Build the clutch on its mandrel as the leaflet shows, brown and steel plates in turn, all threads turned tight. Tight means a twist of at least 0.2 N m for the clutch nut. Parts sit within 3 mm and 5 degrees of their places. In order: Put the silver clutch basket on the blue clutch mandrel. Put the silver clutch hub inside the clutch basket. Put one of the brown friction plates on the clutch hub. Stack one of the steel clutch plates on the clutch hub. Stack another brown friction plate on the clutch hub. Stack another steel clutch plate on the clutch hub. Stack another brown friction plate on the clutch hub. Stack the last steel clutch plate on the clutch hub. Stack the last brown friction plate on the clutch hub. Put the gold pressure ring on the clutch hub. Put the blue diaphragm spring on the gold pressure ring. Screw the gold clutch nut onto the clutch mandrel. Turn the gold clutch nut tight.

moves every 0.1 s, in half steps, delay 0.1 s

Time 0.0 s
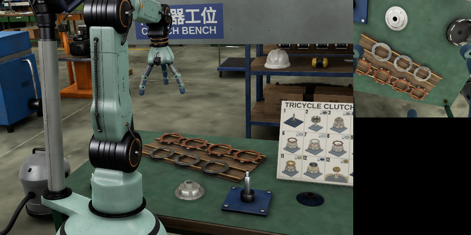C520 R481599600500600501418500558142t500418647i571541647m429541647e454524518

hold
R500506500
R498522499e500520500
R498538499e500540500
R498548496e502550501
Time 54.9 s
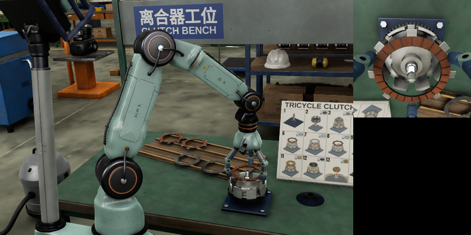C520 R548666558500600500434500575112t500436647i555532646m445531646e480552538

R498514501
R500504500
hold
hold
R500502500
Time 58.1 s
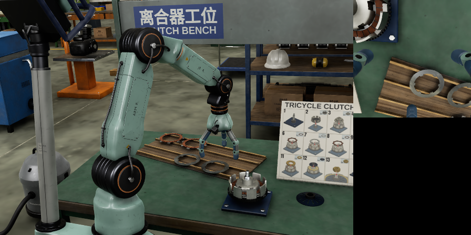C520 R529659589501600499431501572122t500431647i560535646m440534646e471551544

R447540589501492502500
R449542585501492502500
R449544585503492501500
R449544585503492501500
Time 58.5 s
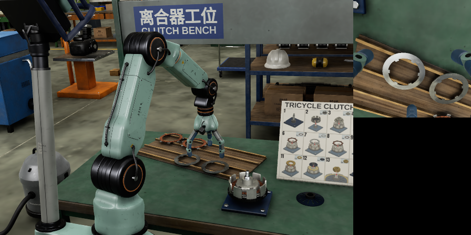C520 R516667611500600499426501567122t500431647i560535646m440534646e472556554

R449544585501492502500
R451542584501494502500
R455540576503496501500
R463534564503496501500
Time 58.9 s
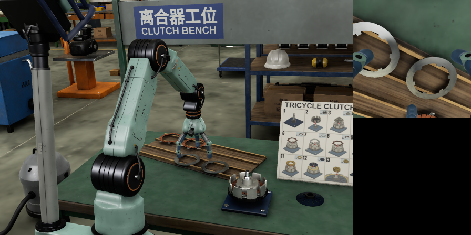C520 R505676629500600499422500563122t500431647i560535646m440534646e473563566

R474522544
R485514527502498499500
R492506513
R496502505
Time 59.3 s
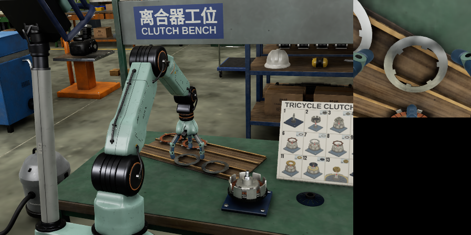C520 R499682640500600500421500561122t500431647i560535646m440534646e472569574

hold
hold
R498514494
R494528492
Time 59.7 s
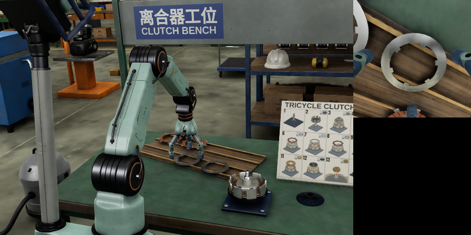C520 R498682640500600500421500561122t500431647i560535646m440534646e472569574

R495530493501500502500
R499524498
hold
R500504500
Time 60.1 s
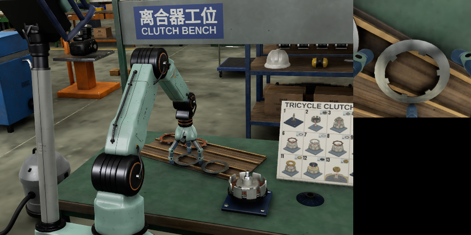C520 R497688639499600501421499561122t500431647i560535646m440534646e473571575

Rt500505500i496497500m505498500
hold
Ri495497500m505498500
Rt500502500i495497500m505497500
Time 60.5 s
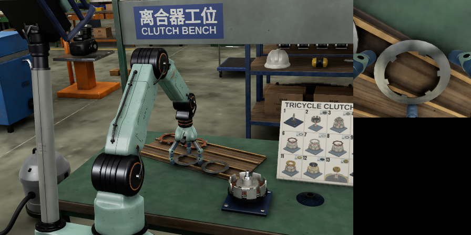C520 R497688639500600501421499561113t500436647i556532646m444532646e473571576

Ri495497500m505497500
Rt500502500i499500500m505497500
Rt500500501i497499501m503498501
Rt500504501i493496501m507496501
Rm506497501
Rt500505500i492495500m506497500
hold
Ri493496500m506496500
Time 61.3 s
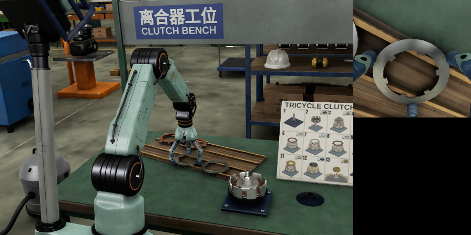C520 R497688639500600501421499561107t500437647i553530647m448530647e473571576

hold
R500496500
R502480499
R502460496
R507446486
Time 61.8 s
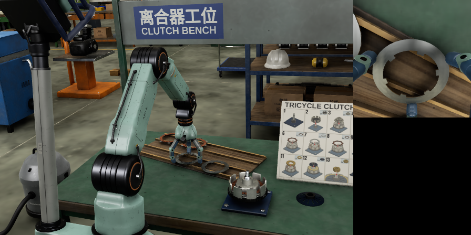C520 R498685639500600501421499561107t500436647i552530647m448530647e472570575

R517442472500502500500
R531448450500506500500i494495500
R544456429500510500500
R551462419498510501500
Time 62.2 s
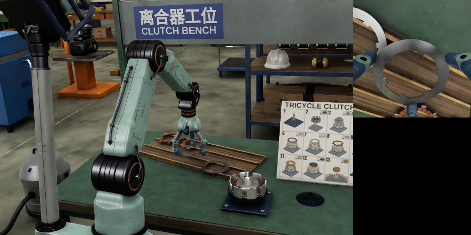C520 R503674631500600501423499563107t500436647i553530646m448529647e471563567

R552464414497512499500
R552464414497514499500
R552464414500516500500
R554466412500518500500
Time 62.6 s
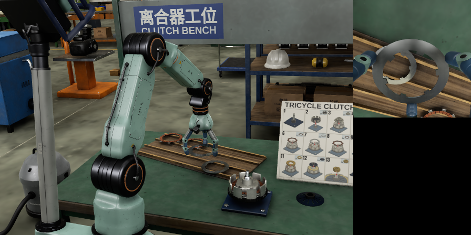C520 R514666612500600501429499571107t500436647i553529646m448529647e471555554

R556468411497518499500
R556470411497516499500
R556474411497516499500
R555482410497516499500
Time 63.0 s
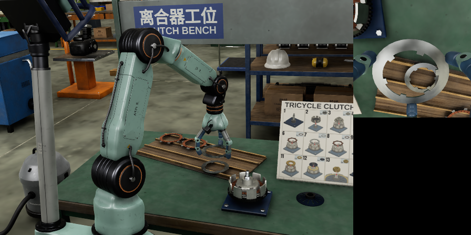C520 R526659592500600501439499579107t500436647i553529646m448529647e470551544

R556488408497514499500
R559492409497510499500
R558498407499508498500
R554506415499506498500
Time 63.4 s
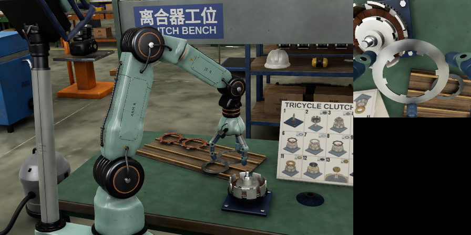C520 R537657574500600501446499584107t500436647i553529646m448529647e471549539

R549516423497504499500
R534536448
R518554473
R508550490
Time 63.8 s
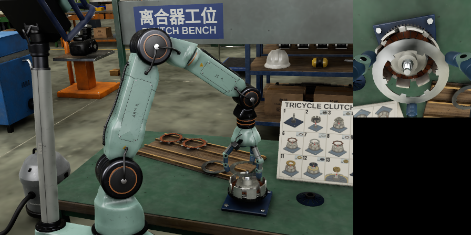C520 R547662558499600500449499586107t500436647i553529646m448529647e477551537

R502534496
R499516498m505495500
R498504501
hold
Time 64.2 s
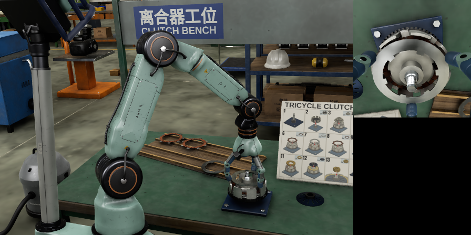C520 R548669557500600500449500586107t500436647i553529646m448529646e482553538

hold
R500500500500502500500
R501500502
hold
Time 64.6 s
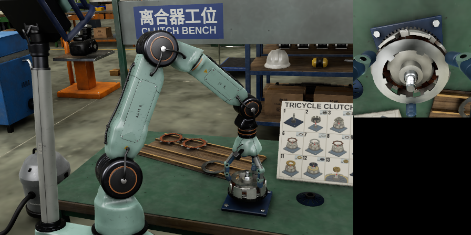C520 R548669557500600500450500586107t500436647i553529646m447528646e482553538

R500500500i495495500m506497500
hold
hold
R500500500t500504500i496497500m504498500
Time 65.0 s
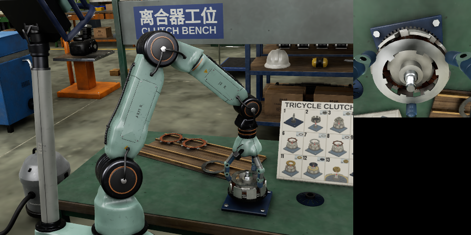C520 R548669557500600500450500586107t500436647i553529646m448529646e482553539

Rt500501500i498499500m501499500
Rt500499500i501501500m499500500
Rt500497500i502502500m497501500
Rt500495500i504503500m495502500
Rt500496500i505504500m494505500
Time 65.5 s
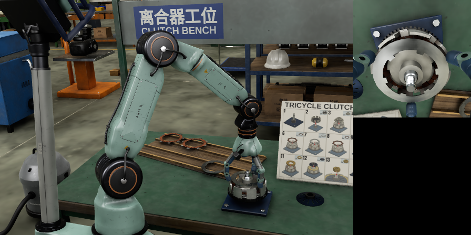C520 R548669557500600500450500586110t500434647i555530646m447529646e482553539

Rt500499500
Rt500501500
Ri500501500
hold
hold
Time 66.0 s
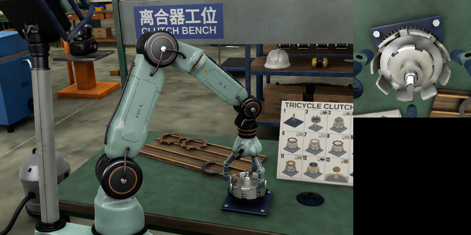C520 R548669557500600500450500586121t500431647i559533646m441534646e482553539

hold
R500480500i501501500
R499458506
R491446523
R483448543500498500500
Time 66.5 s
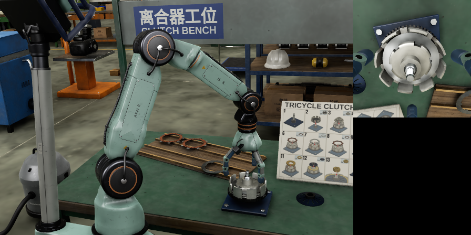C520 R548664558500600500450500586121t500431647i560534646m441534646e479552538

R477464569
R470486588500498500500
R467498597501496502500
R465502599501496502500
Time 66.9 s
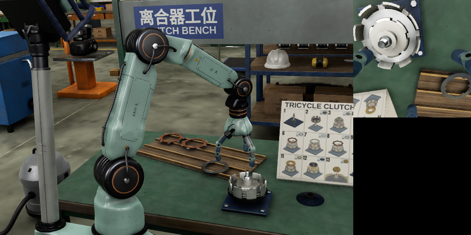C520 R542656574500600500448501586122t500431647i560535646m441534646e474550540

R465504599501496502500
R464506600501494502500
R465510599502494499500
R467516597502494499500
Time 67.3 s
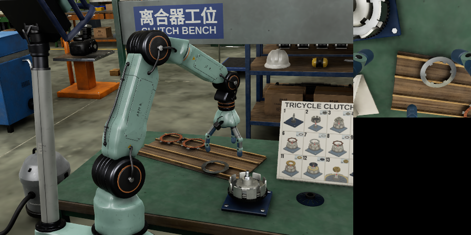C520 R534657596500600499445501584122t500431647i560535646m441534646e475553546

R467520597503492501500
R467524597501492502500
R466528596501492502500
R468530595503492501500
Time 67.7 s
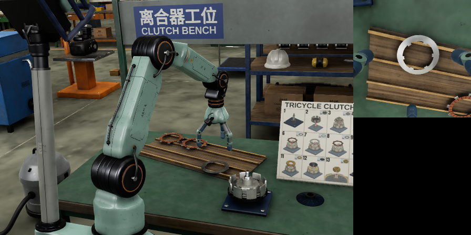C520 R527662618500600499441501580122t500431647i560535646m441534646e477559557

R468530595503492501500
R468530595502494499500
R468530595502494499500
R468530595503492501500
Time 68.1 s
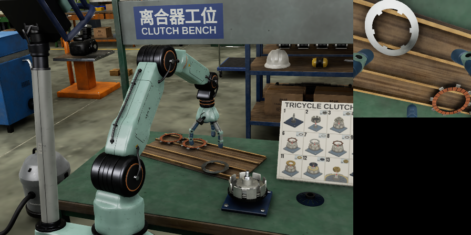C520 R520668636500600499437501577122t500431647i560535646m441534646e479568569

R466530596503492501500
R466530596
R468530595502496499500
R469530593500494500500
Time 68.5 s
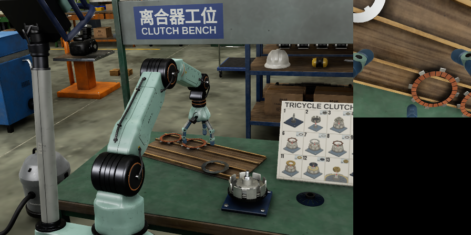C520 R512675659500600500433500574122t500431647i560535646m441534646e479581583

R473526584
R475522570503498501500
R483516550503498501500
R491510530
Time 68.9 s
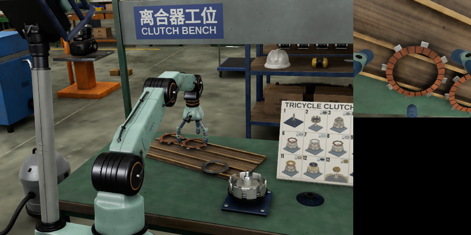C520 R506680676500600499431500572122t500431647i560535646m441534646e478601595

R497506514
hold
hold
R500500500
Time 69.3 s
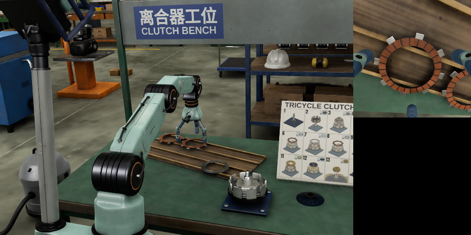C520 R505681679500600500431500572122t500431647i560535646m441534646e478608598

R500502500
R500516500
R500530500502500499500
R500532500
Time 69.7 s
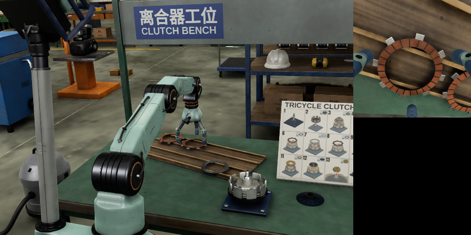C520 R505683679500600500431500572122t500431647i560535646m441534646e478608598

R499526498
R500514500
R500504500501500502500
hold
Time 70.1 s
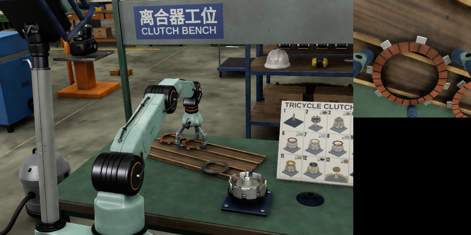C520 R505688679500600501431500572122t500431647i560535646m441534646e478609598

R500500500t500505500i495497500m505497500
hold
Rt500504500i495497500m505497500
Rt500498500i499499500m505497500
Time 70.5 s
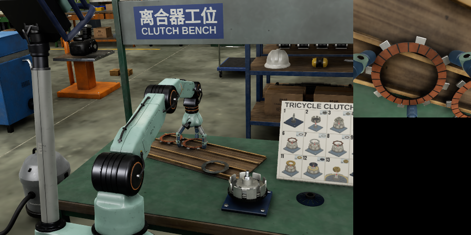C520 R505688679499600501431499572114t500435647i556533646m444532646e478608598

Rt500501500i495497501m505498501
Rt500504501i493496501m506497501
hold
hold
R500480500
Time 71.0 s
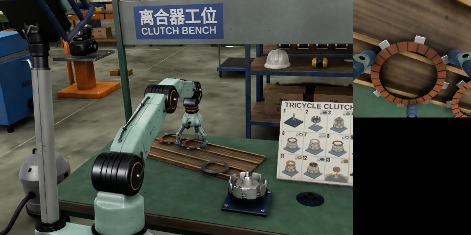C520 R505688679500600501431499572112t500435647i556532646m446531647e478608598

R502460496
R506448484
R511446466500498500500
R519452443
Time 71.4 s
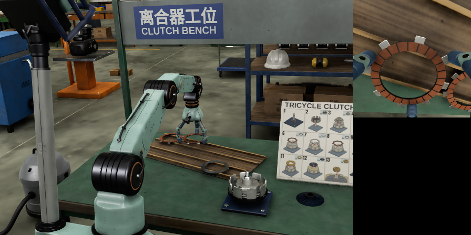C520 R506679677500600501431499572112t500435647i556532646m446531647e478604596

R526464422
R532470408497496499500
R536472403
R535474401500494500500
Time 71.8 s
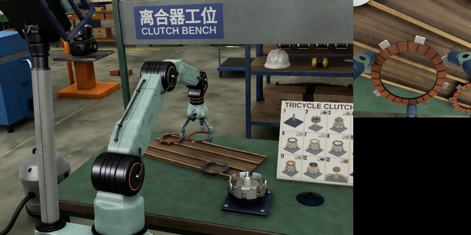C520 R512672659500600501429499570112t500435647i556532646m446531647e478584585

R535474401500494500500
R535474401498494501500
R534476404497494499500
R535476401497494499500
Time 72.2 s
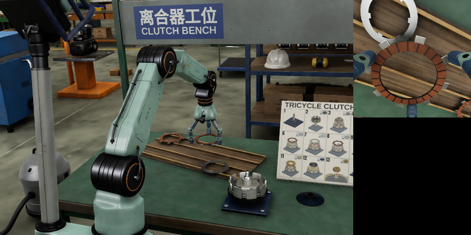C520 R520666638500600502426499567112t500435647i556532646m446531647e479569571

R533474403497492499500
R534474404498492501500
R536476403498494501500i494496501m505496501
R535478401497494499500
